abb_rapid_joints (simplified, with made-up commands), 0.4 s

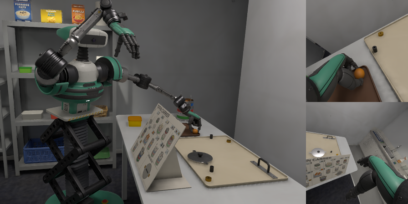R joints 113 33 -52 92 71 -115 49, 494 -137 1275, 0 0 -100, 100 0 0, 96, tips 15 -12 123, 21 106 124, 4 106 125, -13 107 122, -28 104 102. L joints 40 72 -48 87 40 -54 83, 539 518 781, 14 -11 -98, -61 -80 0, 19, tips 15 -23 125, 15 -70 125, 7 -44 67, -10 -41 60, -21 -41 54. Torso joints 231. Base. Camera 1206 -971 1312, -55 81 -21, 82 57 3
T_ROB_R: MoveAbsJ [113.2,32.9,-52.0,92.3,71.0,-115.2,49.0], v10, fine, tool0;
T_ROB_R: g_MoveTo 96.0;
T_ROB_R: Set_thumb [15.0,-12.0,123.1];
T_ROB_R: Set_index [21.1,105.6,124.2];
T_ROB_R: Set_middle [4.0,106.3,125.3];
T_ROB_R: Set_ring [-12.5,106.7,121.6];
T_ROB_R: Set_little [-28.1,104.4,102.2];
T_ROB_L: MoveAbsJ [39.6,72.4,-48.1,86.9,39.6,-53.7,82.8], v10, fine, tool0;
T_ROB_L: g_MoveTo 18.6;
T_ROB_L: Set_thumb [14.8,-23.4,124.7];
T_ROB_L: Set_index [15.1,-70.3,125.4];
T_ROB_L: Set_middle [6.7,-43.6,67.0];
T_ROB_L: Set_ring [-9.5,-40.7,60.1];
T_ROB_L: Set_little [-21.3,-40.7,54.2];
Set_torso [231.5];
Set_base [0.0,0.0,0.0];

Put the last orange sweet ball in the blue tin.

T_ROB_R: MoveAbsJ [113.2,33.0,-51.9,92.5,71.0,-115.3,49.1], v10, fine, tool0;
T_ROB_L: MoveAbsJ [39.6,78.2,-46.2,91.1,44.6,-55.1,80.9], v100, fine, tool0;
T_ROB_L: g_MoveTo 4.0;
T_ROB_L: Set_thumb [15.1,-30.7,123.6];
T_ROB_L: Set_index [16.0,-63.2,124.2];
T_ROB_L: Set_middle [6.7,-43.6,66.1];
T_ROB_L: Set_ring [-9.6,-40.6,60.0];
T_ROB_L: Set_little [-21.3,-40.8,53.6];
